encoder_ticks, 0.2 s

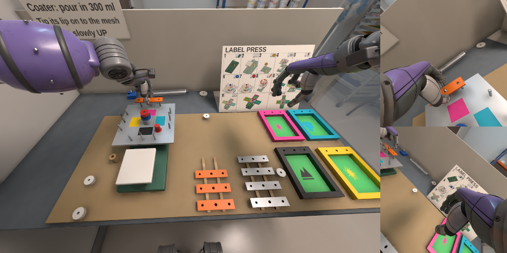R joints 68 65 -12 120 71 -91 20, 480 -302 228, -1 0 -100, 97 25 -1, 39, tips 15 20 124, 24 74 125, 6 73 125, -10 40 66. L joints 133 42 -111 102 61 -59 72, 603 149 141, 1 -1 -100, -100 -1 -1, 21, tips 15 -29 124, 24 -65 125, 7 -65 125, -10 -42 56. Torso joints 388. Base. Head -3 50. Camera 177 -3 463, 65 -3 -76, -4 -100 0
2826,2783,1915,3412,2861,1011,2280,39,15,20,124,24,74,125,6,73,125,-10,40,66,3566,2530,781,3208,2745,1372,2867,21,15,-29,124,24,-65,125,7,-65,125,-10,-42,56,388,0,0,2048,2020,2614

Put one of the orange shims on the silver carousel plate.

2827,2783,1915,3411,2860,1011,2280,39,15,19,124,24,73,125,6,74,125,-10,40,67,3560,2530,780,3210,2733,1375,2874,6,17,-50,117,23,-56,123,6,-56,122,-10,-41,57,388,0,0,2048,2019,2614
